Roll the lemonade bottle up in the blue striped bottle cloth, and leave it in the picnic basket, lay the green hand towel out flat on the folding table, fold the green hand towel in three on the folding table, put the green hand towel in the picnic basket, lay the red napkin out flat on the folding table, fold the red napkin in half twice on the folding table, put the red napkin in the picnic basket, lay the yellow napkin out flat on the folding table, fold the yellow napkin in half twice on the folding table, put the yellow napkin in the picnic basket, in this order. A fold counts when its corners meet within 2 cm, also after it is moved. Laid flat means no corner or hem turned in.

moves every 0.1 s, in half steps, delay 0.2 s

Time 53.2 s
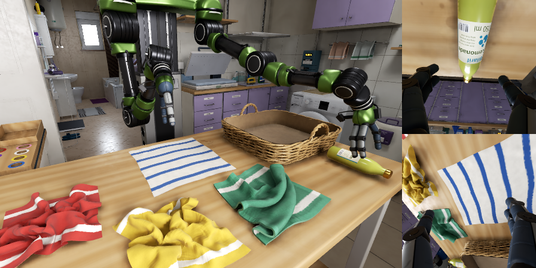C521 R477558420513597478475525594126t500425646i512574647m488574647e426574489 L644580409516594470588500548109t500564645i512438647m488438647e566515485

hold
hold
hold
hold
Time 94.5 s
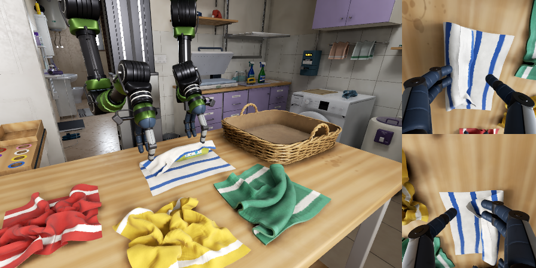C521 R461576394499600502449497586044t500469645i512530647m488530646e400553467 L498577430505600493551491414061t500540645i512462647m488461647e483555529

L475524506
hold
hold
hold
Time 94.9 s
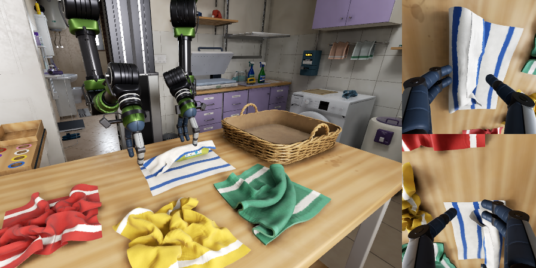C521 R456577390500600500450500587044t500469645i512530647m488530646e398554468 L492581431508599489551486415061t500540645i512461647m488461647e482555535

hold
L500500500
L502502498
L505498493
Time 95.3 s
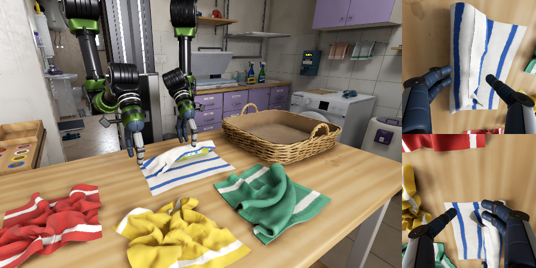C521 R456577390500600500450500587044t500469645i512530647m488530646e397554468 L491582431508599489551486415061t500540645i512461647m488461647e482555535

L508494488
L512490484
L513490482
L513490480
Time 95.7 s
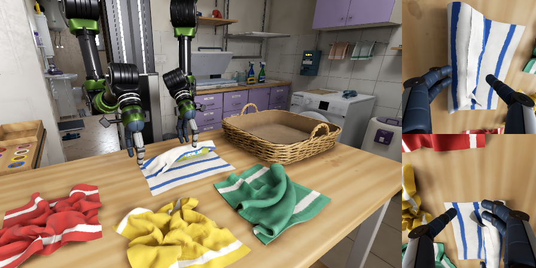C521 R456577390500600500450500587044t500469645i512530647m488530646e397554468 L492582430508599489551486415061t500540645i512461647m488461647e482555534

L513490480
L513490480
L513490480
L513490478
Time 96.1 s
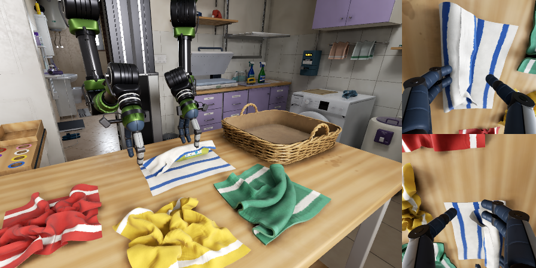C521 R456577390500600500450500587044t500469645i512530647m488530646e397554468 L494581426508599489551487415061t500540645i512461647m488461647e482555530

L513492478
L513494478
L513494478
L514496477
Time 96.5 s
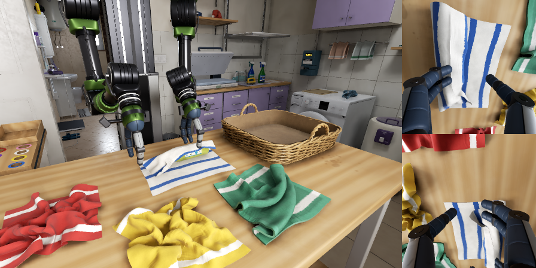C521 R456577390500600500450500587044t500469645i512530647m488530646e397554468 L497579423508599489551487415061t500540645i512461647m488461647e482554526

L515496479
hold
hold
hold
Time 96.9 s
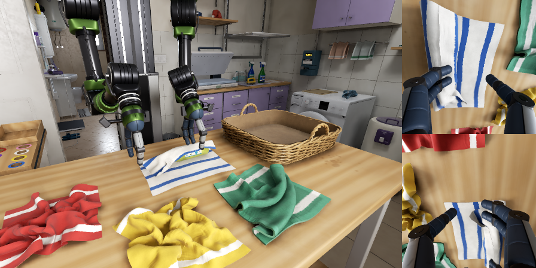C521 R456577390500600500450500587044t500469645i512530647m488530646e397554468 L499579419508599489551487415061t500540645i512461647m488461647e483554522

R500498502 L500498500
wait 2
L482500525498500500500
L467500548
L458500564498502500500
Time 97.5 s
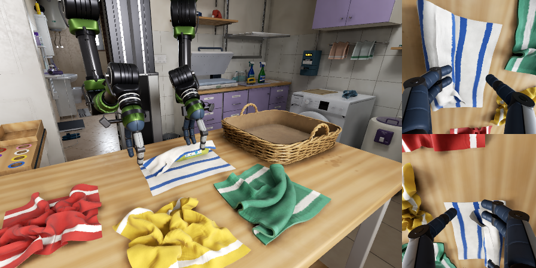C521 R456577390500600500450500587044t500469645i512530647m488530646e397554468 L499579418508599489551486415061t500540645i512461647m488461647e483554521

L461502561
L468510552
L476522540
R500500500 L484528527500500502500
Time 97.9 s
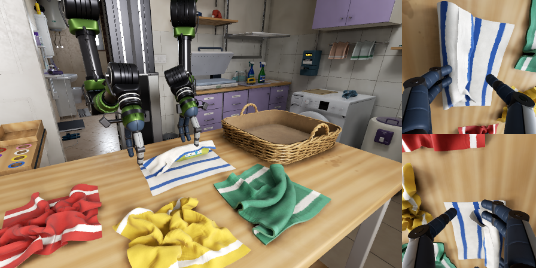C521 R456577390500600500450500587044t500469645i512530647m488530646e397554468 L493579427508599488550485415061t500540645i512461647m488461647e482555529

L490532516
L499528504
L502522498
L503514495
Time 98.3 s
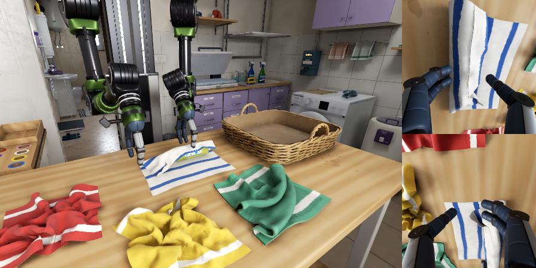C521 R456577390500600500450500587044t500469645i512530647m488530646e398554468 L491583431507599488550486415061t500540645i512461647m488461647e482555535

hold
hold
hold
hold
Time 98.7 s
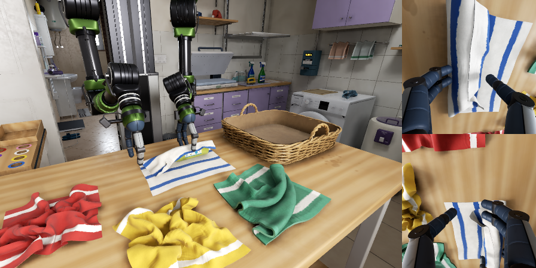C521 R456577390500600500450500587044t500469645i512530647m488530646e398554468 L491586430507599488550486415061t500540645i512461647m488461647e482555535

L500500500
L502500498
L505498491
L508494487
L511490482
L513490482
L513490480
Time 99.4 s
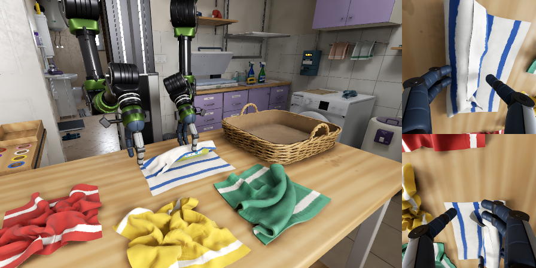C521 R456577390500600500450500587044t500469645i512530647m488530646e398554468 L492586429507599488550486415062t500540645i512460647m488461647e482555534

L513492480i500501499
L513490480
L513492480
L513492478
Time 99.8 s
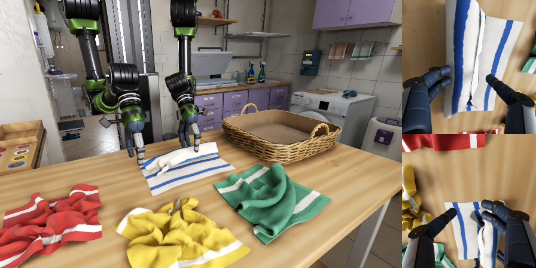C521 R456577390500600500450500587044t500469645i512530647m488530646e398554468 L494584425507599488550486415062t500540645i512461647m488461647e482555530

L513492478
L513494478
L514492477i500500501
L514494477
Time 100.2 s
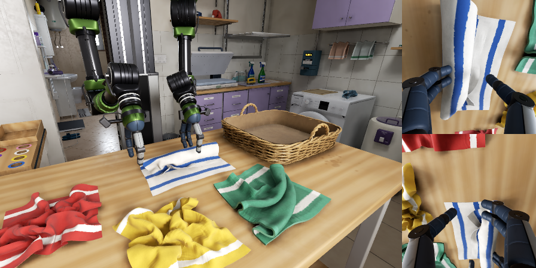C521 R456577390500600500450500587044t500469645i512530647m488530646e397554468 L496583422507599488550486415062t500540645i512461646m488461647e482554527

L515496479
L510498484m500501500
hold
Li500499500
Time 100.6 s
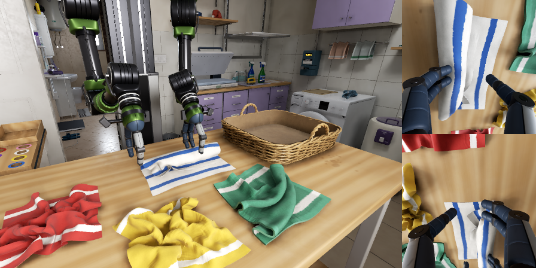C521 R456577390500600500450500587044t500469645i512530647m488530646e397554468 L499582418507599488551486415062t500540645i512461647m488460647e483554523

L500500502
hold
hold
hold
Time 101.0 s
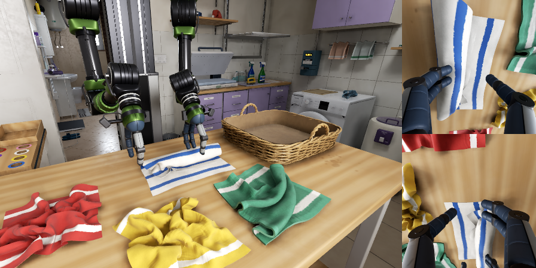C521 R456577390500600500450500587044t500469645i512530647m488530646e397554468 L499582417507599488550486415062t500540645i512461647m488461647e483554521

Li500499500
L502500498
L507500491
L512502484i500499500
L513502480
L514502477
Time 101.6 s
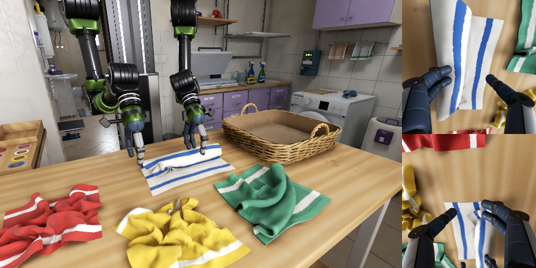C521 R456577390500600500450500587044t500469645i512530647m488530646e397554468 L500582416507599488550486415062t500540645i512461647m488461647e483554521

L514502477
L514504477
L514504477
L513504478
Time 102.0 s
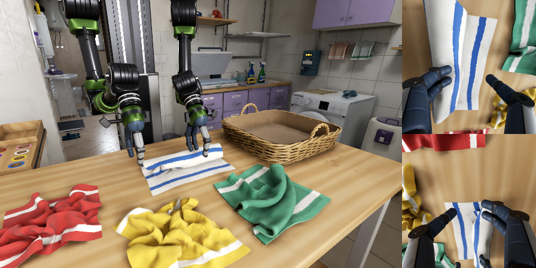C521 R456577390500600500450500587044t500469645i512530647m488530646e398554468 L502582412506599488550487415062t500540645i512461646m488461646e483553517

L513504480
L513504480
L513506480i500501500
L511504482
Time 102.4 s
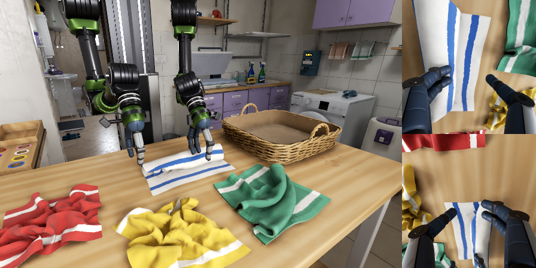C521 R456577390500600500450500587044t500469645i512530647m488530646e397554468 L504583408507599488550486415062t500540645i512460647m488461646e484552514

hold
L503500495
hold
hold
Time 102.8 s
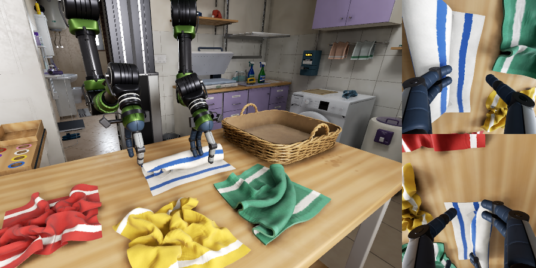C521 R456577390500600500450500587044t500469645i512530647m488530646e397554468 L506584405507599488550486415062t500540645i512461647m488461646e485551511

hold
L500490502
L499480504
L496472511
L489470520
L480476536
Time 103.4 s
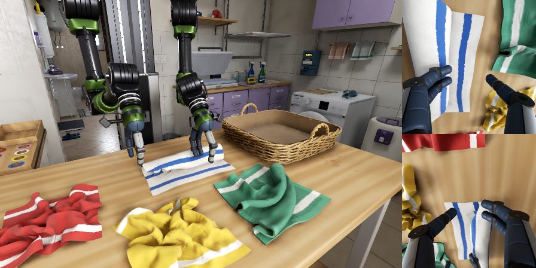C521 R456577390500600500450500587044t500469645i512530647m488530646e397554468 L506583405507599488550486415062t500540645i512461647m488461646e485551511

L471482547
L468494554
L468506554
L478508540
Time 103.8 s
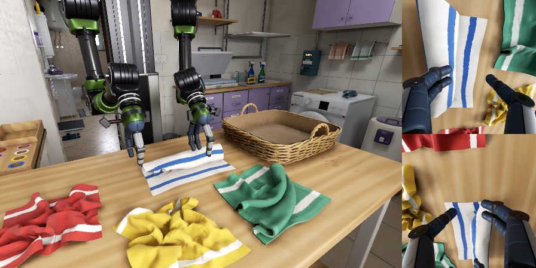C521 R456577390500600500450500587044t500469645i512530647m488530646e397554468 L504579409507599488550486415062t500540645i512461647m488461646e484552514

hold
hold
hold
hold
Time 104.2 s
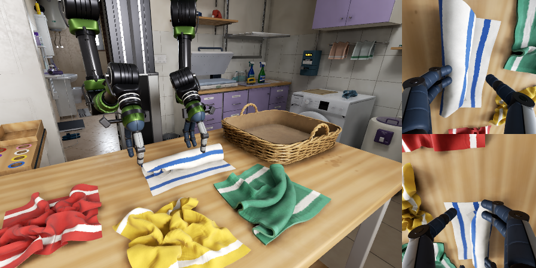C521 R456577390500600500450500587044t500469645i512530647m488530646e397554468 L500580416507599488550486415062t500540645i512461647m488461646e483554521

L489502518
L481504532
L478510538
L481512534
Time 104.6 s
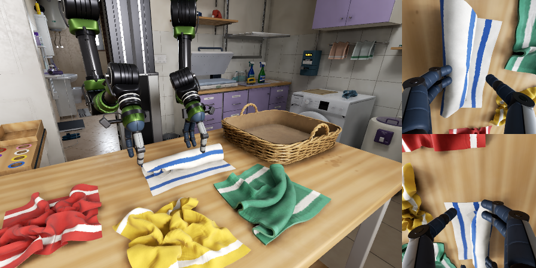C521 R456577390500600500450500587044t500469645i512530647m488530646e397554468 L499580417507599488550486415062t500540645i512461647m488461646e483554521

L489516522
L494520511
L497524505
L498528500
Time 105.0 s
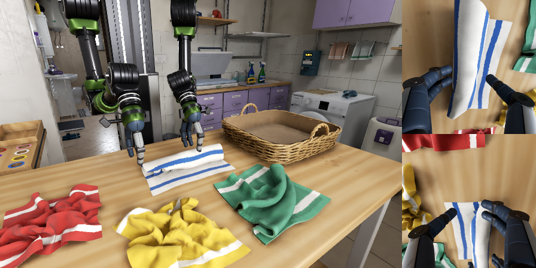C521 R456577390500600500450500587044t500469645i512530647m488530646e397554468 L496582422507599488550486415062t500540645i512461647m488461646e482554527

L500522500
L502514498
L507502491
L508496487
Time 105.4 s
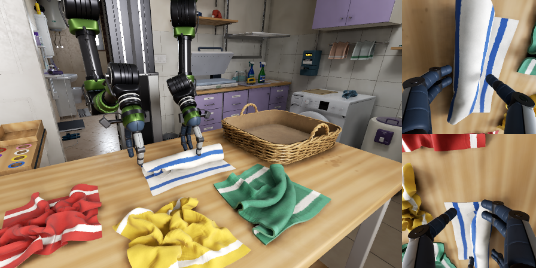C521 R456577390500600500450500587044t500469645i512530647m488530646e398554468 L496586422507599488550486415062t500540645i512461647m488461646e482555528

L512490484
L511490482
L513488482
L513490480
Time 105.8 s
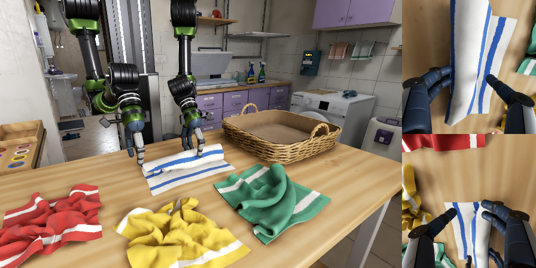C521 R456577390500600500450500587044t500469645i512530647m488530646e397554468 L497587420507599488550486415062t500540645i512461647m488461646e482554526

L513490480
L513492480
L513492480
L513492480
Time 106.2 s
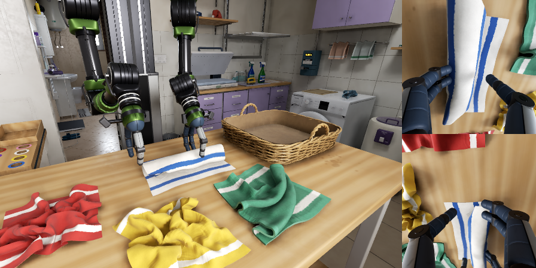C521 R456577390500600500450500587044t500469645i512530647m488530646e397554468 L499585417507599488550486415062t500540645i512461647m488460646e483554522

L513490480
L513492480
L513494480
L513494480
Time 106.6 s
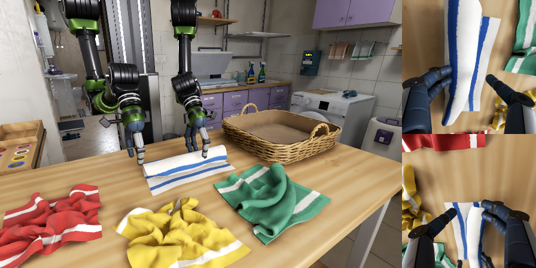C521 R456577390500600500450500587044t500469645i512530647m488530646e397554468 L501584413507599488550486415062t500540645i512461647m488461647e483553519

L508496487
L505498493
hold
hold
